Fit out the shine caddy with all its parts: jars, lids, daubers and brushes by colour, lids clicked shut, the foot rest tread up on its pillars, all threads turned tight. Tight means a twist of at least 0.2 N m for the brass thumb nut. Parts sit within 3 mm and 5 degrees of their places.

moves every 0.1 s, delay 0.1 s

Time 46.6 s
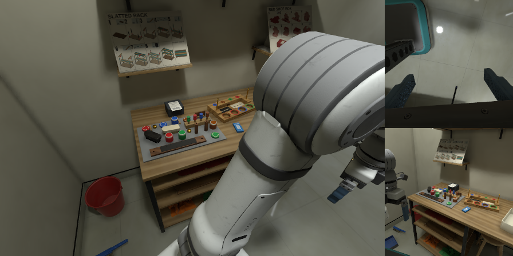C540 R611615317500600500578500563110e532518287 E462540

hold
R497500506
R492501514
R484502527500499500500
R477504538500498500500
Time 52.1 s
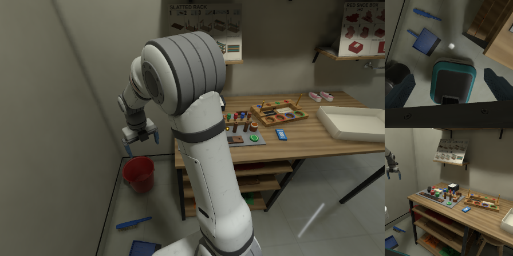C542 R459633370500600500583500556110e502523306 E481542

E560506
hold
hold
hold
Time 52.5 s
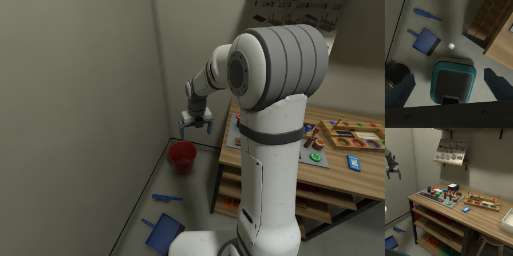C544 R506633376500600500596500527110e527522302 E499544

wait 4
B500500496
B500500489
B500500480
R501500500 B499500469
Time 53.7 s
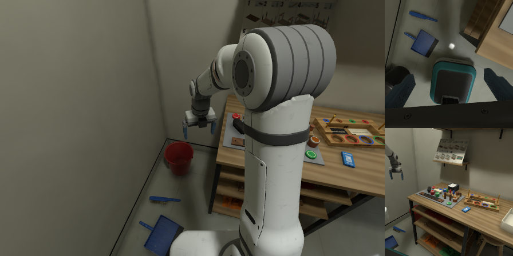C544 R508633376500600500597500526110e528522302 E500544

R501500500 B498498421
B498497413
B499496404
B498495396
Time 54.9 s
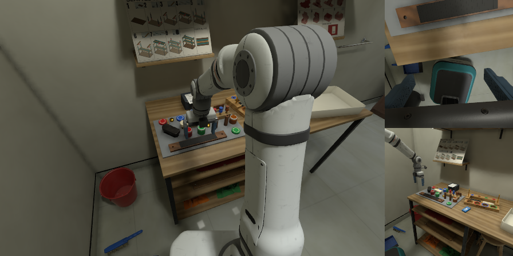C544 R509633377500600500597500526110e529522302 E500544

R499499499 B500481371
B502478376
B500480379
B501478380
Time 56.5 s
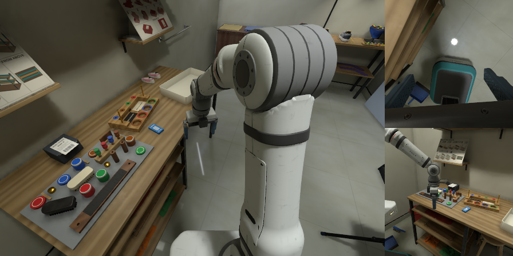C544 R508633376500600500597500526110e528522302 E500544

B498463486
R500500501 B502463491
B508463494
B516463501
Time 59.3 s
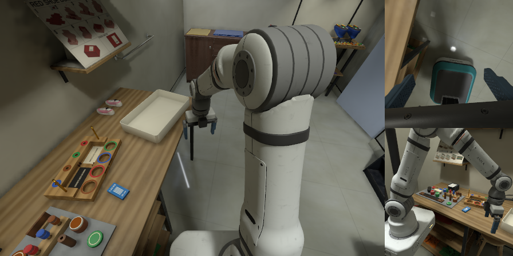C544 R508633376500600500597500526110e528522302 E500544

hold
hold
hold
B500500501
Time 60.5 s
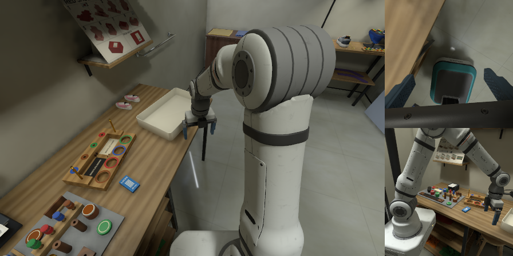C544 R507633376500600500597500526110e528522302 E500544

B517506605
B515507595
B513510571
R499502503 B508511546
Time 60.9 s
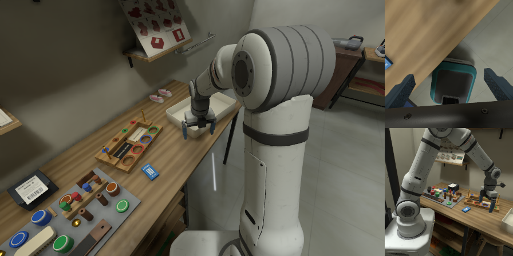C544 R507632376500600500597500526110e527522303 E500544

R502500500 B502511523
R503498499 B500513507
R501500500 B499513504
B500513506
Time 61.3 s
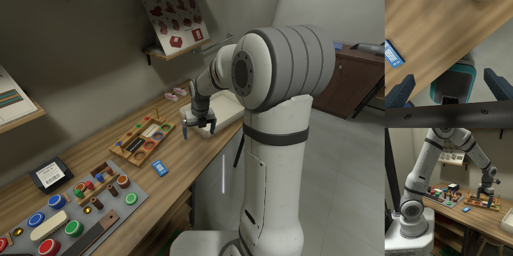C544 R507633376500600500597500526110e528522302 E500544

R501500500 B501513509
B503513511
B503514512
B504514512
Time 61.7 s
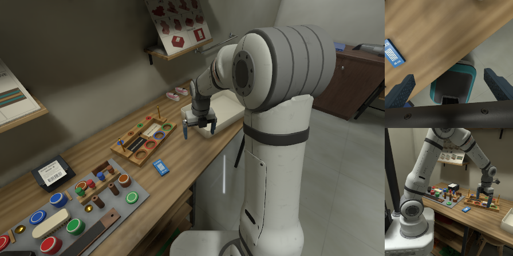C544 R508633376500600500597500526110e528522302 E500544

B504514513
B504514514
B504515515
B504515517
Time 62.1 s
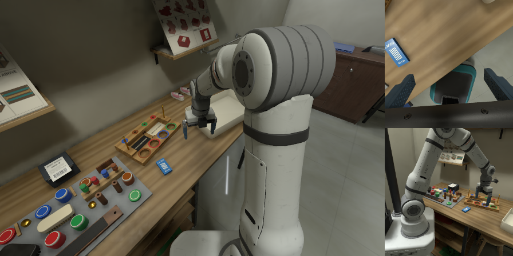C544 R508633376500600500597500526110e528522302 E500544

B505515518
B505515518
B505516519
R500500500 B505516518
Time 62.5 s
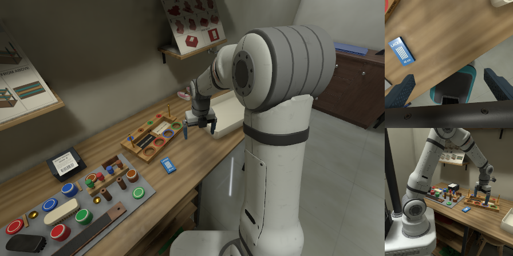C544 R508633376500600500597500526110e528522302 E500544

B505516518
B505517519
B505517518
R499500500 B505517519
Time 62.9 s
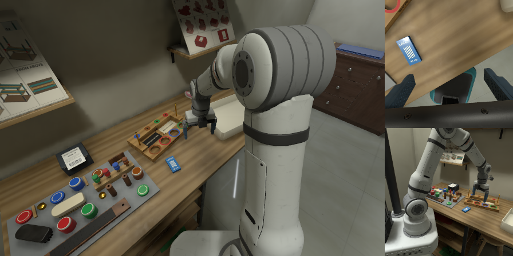C544 R508633376500600500597500526110e528522302 E500544

B505518518
B504518517
B504518518
B504519518
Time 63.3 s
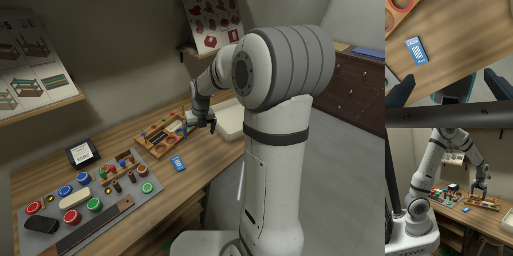C544 R508633376500600500597500526110e528522302 E500544

B504519518
B504519516
B503520515
B503520513
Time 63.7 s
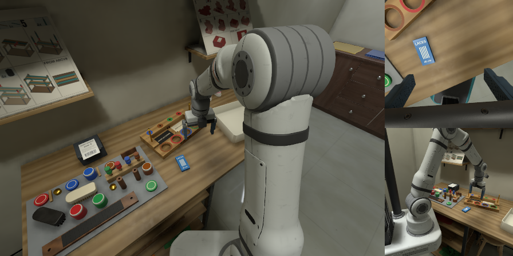C544 R508633376500600500597500526110e528522302 E500544

B502521512
B502521511
B502521510
B502521509
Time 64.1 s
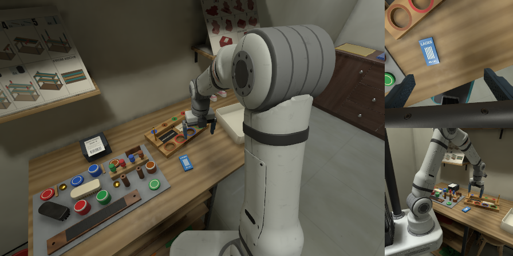C544 R508633376500600500597500526110e528522302 E500544

B501522507
B500522505
B500522504
B499522504
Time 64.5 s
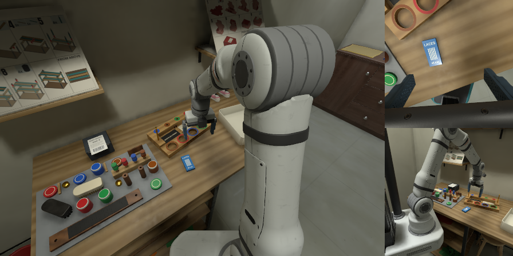C544 R508633376500600500597500526110e528522302 E500544

hold
hold
B500500500
hold
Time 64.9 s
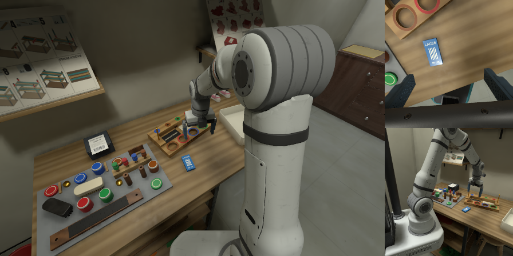C544 R508633376500600500597500526110e528522302 E500544

hold
hold
hold
hold
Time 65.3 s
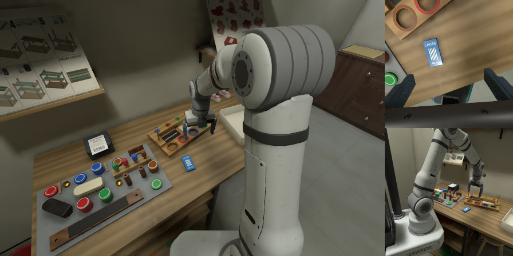C544 R508633376500600500597500526110e528522302 E500544

hold
hold
hold
hold
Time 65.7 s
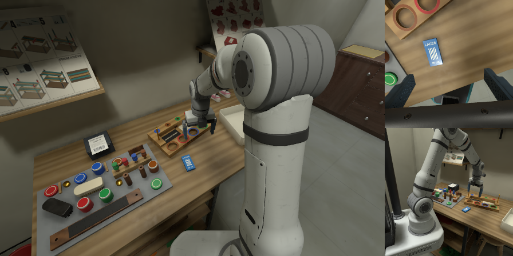C544 R508633376500600500597500526110e528522302 E500544

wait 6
B501500508
B501500524
R499500500 B502500545
B504501564
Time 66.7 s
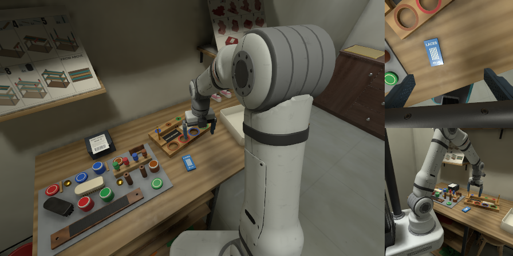C544 R508633376500600500597500526110e528522302 E500544

R498500500 B505501579
B505502586
B504503585
B504505573
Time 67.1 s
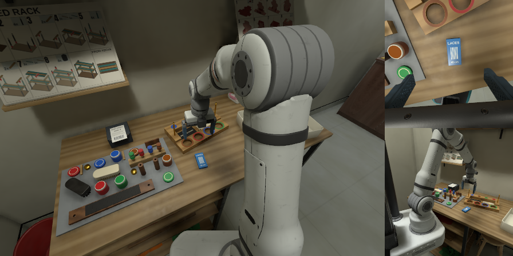C544 R507633376500600500597500526110e528522302 E500544

B502506553
B501506532
R502499499 B502507524
B506508531
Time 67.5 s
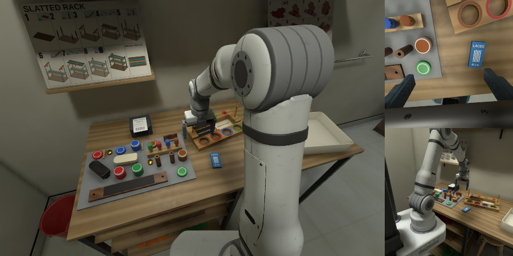C544 R507633376500600500597500526110e528522302 E500544

B512509547
R499500500 B518509560
B521510565
B521510562
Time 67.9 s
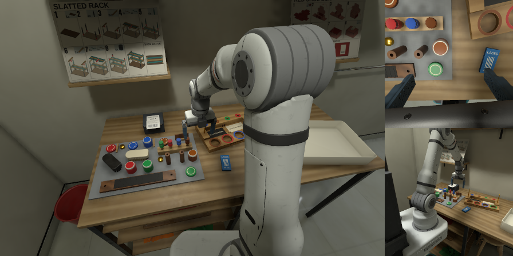C544 R507633376500600500597500526110e528522302 E500544

B517510552
B512512535
B504513514
R502499499
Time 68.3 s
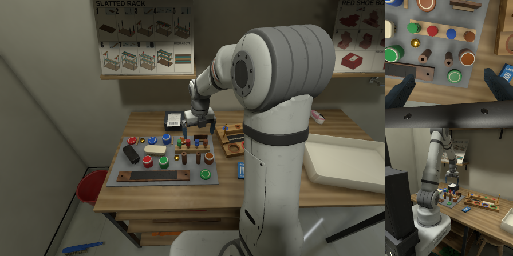C544 R507633376500600500597500526110e528522302 E500544

hold
R501500500
hold
hold
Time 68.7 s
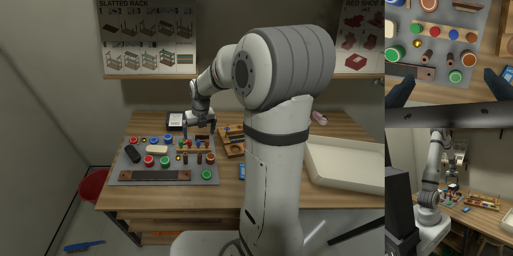C544 R508633376500600500597500526110e528522302 E500544

hold
hold
hold
R502504508500493500500 B500500500
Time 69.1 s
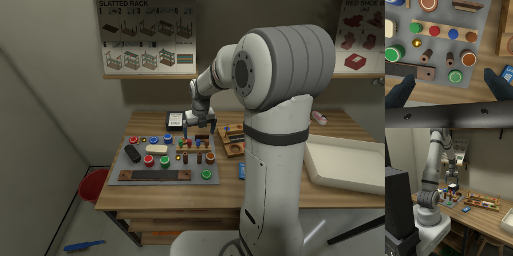C544 R508633376500600500597500526110e528522302 E500544

R503509516500485500460
R504515526500475500460
R505517530500467500460
R506518530500462500460
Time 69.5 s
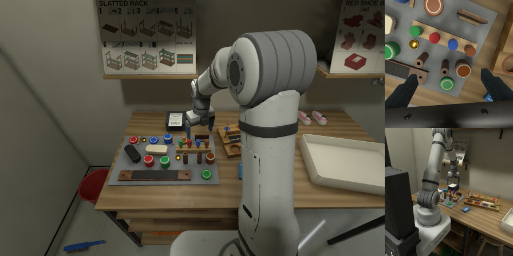C544 R509637384500600500587500549096e528525308 E500544

R506518529500461500460
R505518528501461500460
R505518528501461500460
R506521529501462499460
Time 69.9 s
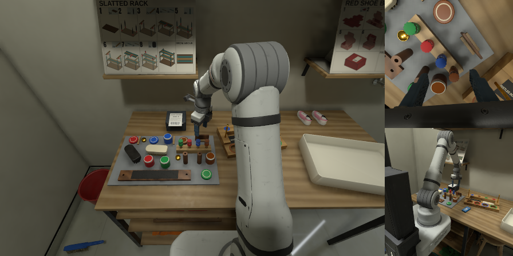C544 R511644395500600499549501587060e527532320 E500544

R506525530500463499467
R504528526500470500500
R503529521500479500500
R502523512501488500500
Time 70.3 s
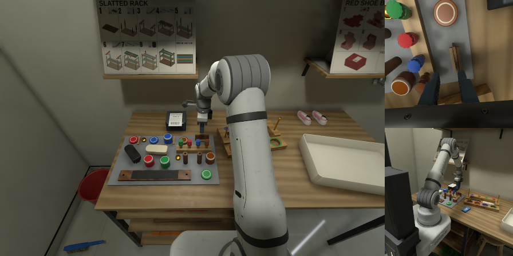C544 R513655406500600499505501600024e526541331 E500544

R501517506
R501508502
R501503500
R500500500500500500500
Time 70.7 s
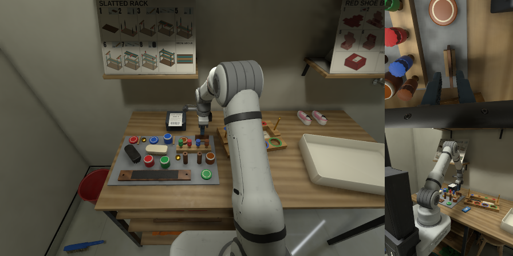C544 R513661409500600500498500600022e526546336 E500544

hold
hold
R501509501
R502517501
R501523501
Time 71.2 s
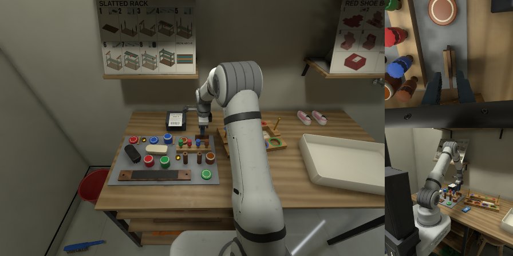C544 R513663409500600499498501600022e526547337 E500544

R500521501
R500517500
R500512500
hold
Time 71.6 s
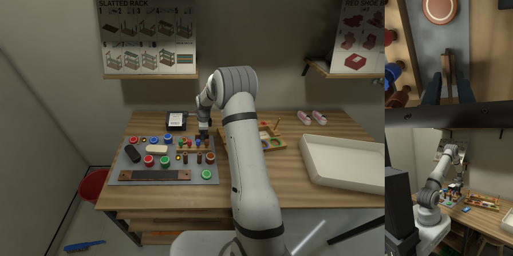C544 R514671410500600499498501600022e526551340 E500544

R500502500
hold
R500500500500501500478
hold
hold
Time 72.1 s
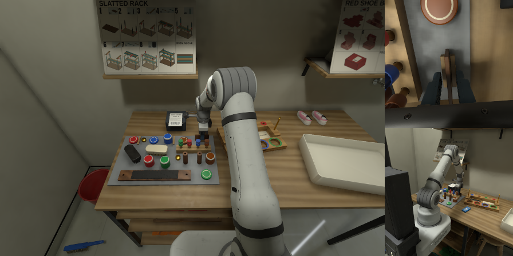C544 R514672410500600499498501600020e526552341 E500544

hold
hold
hold
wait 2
R500488500
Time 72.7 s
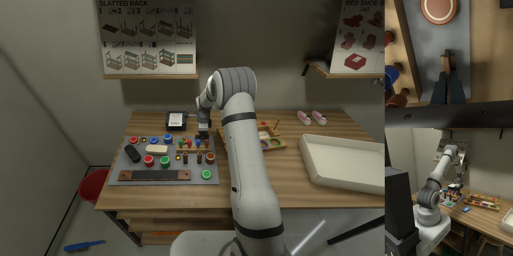C544 R514672410500600499498501600005e526552341 E500544

R500474500
R502458500
R504450499500501500500
R509446500500503500500
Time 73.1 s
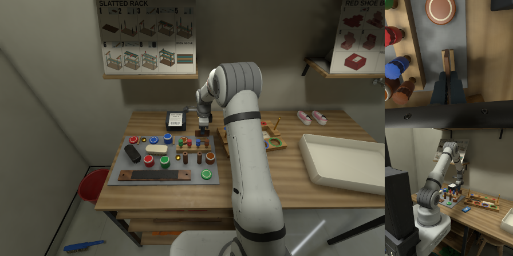C544 R514660410500600500498500600005e526548337 E500544

R515446501500506500500
R526450502500511500500
R536457502500517500500
R546471503500525500500
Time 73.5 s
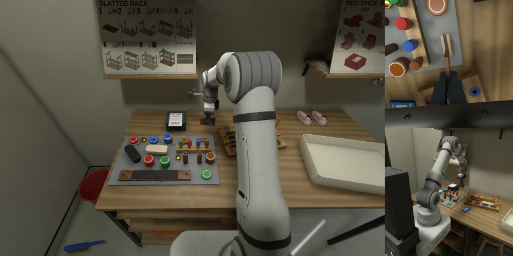C544 R522640410500600500510500600005e530539329 E500544

R552484504499531500500
R556498505499535500500
R556506505500537500500
R556514504500537499500
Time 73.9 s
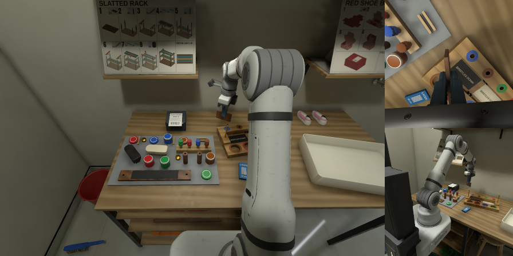C544 R543634412500600499551501586005e539537327 E500544

R555519504500536499500
R553523505500534499500
R551525504500532500500
R549527504500528500500
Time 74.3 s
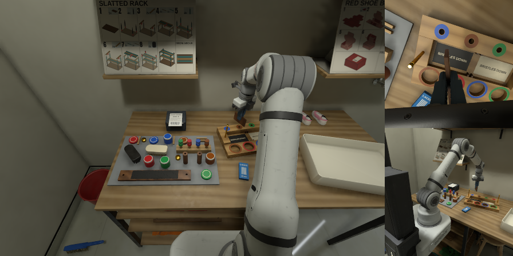C544 R564642414500600499586500551005e549541331 E500544

R545527504501523500500
R535528503500516499500
R523526501500510499500
R512522500
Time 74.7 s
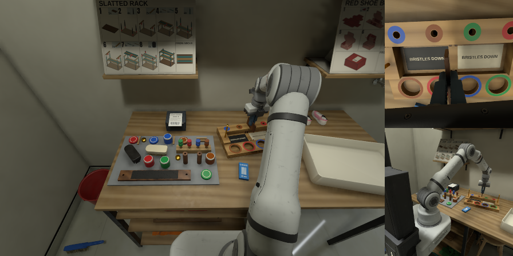C544 R581653416500600499597500524005e559549337 E500544

R505515500
R500508500500500500500
R499502500
hold
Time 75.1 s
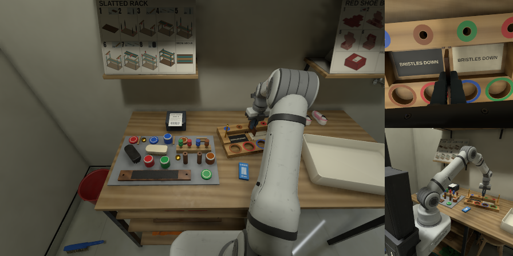C544 R583659416500600499598500521005e561553339 E500544

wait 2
R500500500
R500502500
R500504500501501500500
R499506499
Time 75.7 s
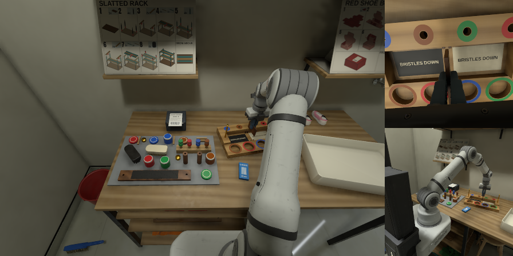C544 R583659416500600499598500521005e561553339 E500544

R499506499
R499506499
R500506500
R500506500
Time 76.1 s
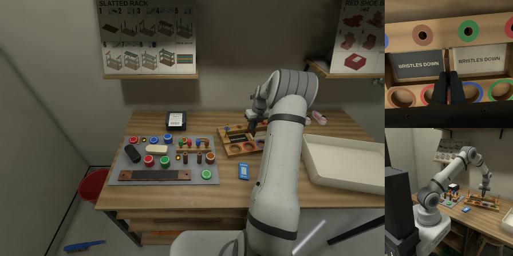C544 R582661415500600500598500520005e561553340 E500544

R500506500
R500506500
R500505499
R500505500
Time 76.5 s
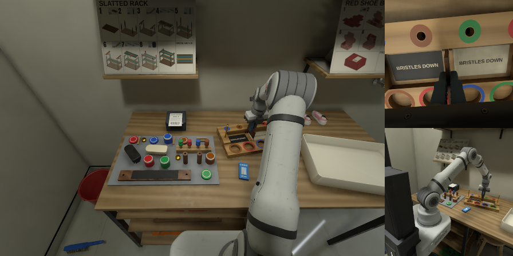C544 R582664415500600500598500520005e561554340 E500544

R500506500
R500506500
R500506500
R500505500
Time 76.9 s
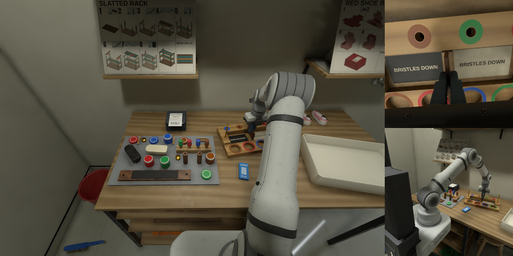C544 R582667415500600500598500520005e561556341 E500544

R500506500
R500506500
R500506499
R500506500
